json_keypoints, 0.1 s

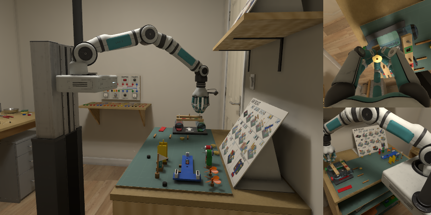R 666 346 1001, 0 0 -100, -96 -29 0, 19, tips 0 -17 146, 16 -5 147, 11 14 146, -11 15 146, -17 -5 146. Base. Camera 601 -1149 1245, -12 98 -15, 99 12 1
{"arm": {"points": [666.2, 345.4, 1120.7, 685.0, 351.7, 1000.7, 647.3, 340.1, 1000.7], "thumb": [0.0, -16.6, 146.2], "index": [15.9, -5.3, 146.5], "middle": [10.7, 14.4, 146.2], "ring": [-10.6, 15.3, 146.4], "little": [-17.0, -5.5, 146.0]}, "base": [0.0, 0.0, 0.000]}

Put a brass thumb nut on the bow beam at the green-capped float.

{"arm": {"points": [666.2, 345.2, 1120.7, 678.3, 349.4, 1000.7, 654.7, 342.2, 1000.7], "thumb": [0.0, -5.6, 140.9], "index": [1.9, 1.7, 137.5], "middle": [3.1, 0.9, 138.2], "ring": [-1.6, 1.9, 138.2], "little": [-4.0, 0.1, 138.9]}, "base": [-0.1, -0.1, 0.000]}
